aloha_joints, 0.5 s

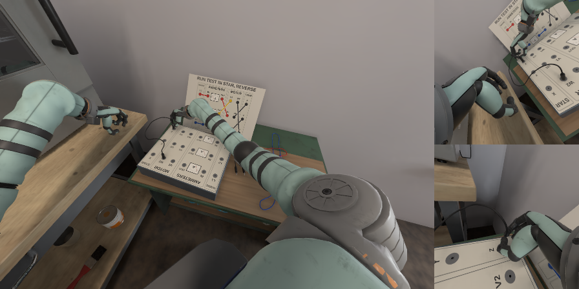R joints 53 28 -8 56 69 -62 30, 705 -226 112, 8 51 -86, 100 -7 5, 0, tips 16 30 89, 16 47 91, 5 36 61. L joints 78 18 -34 58 86 -85 18, 641 -17 225, -7 -6 -100, -66 75 0, 11, tips 14 -22 90, 14 -57 92, 6 -36 62. Torso joints 218. Base. Head -36 41. Camera 143 -50 613, 50 -44 -75, -57 -81 9
[1.363, 0.316, -0.589, 1.012, 1.495, -1.489, 0.309, 0.14, 0.014, -0.022, 0.090, 0.014, -0.057, 0.092, 0.006, -0.036, 0.062, 0.925, 0.481, -0.134, 0.973, 1.196, -1.088, 0.529, 0.00, 0.016, 0.030, 0.089, 0.016, 0.047, 0.091, 0.005, 0.036, 0.061, 0.218, 0.000, 0.000, 0.000, -0.620, 0.718]

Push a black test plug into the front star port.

[1.369, 0.310, -0.588, 0.993, 1.495, -1.484, 0.297, 0.14, 0.014, -0.022, 0.090, 0.014, -0.056, 0.091, 0.006, -0.037, 0.063, 0.929, 0.469, -0.133, 0.927, 1.197, -1.056, 0.484, 0.00, 0.016, 0.038, 0.086, 0.017, 0.039, 0.087, 0.005, 0.036, 0.056, 0.217, 0.000, 0.000, 0.000, -0.619, 0.718]
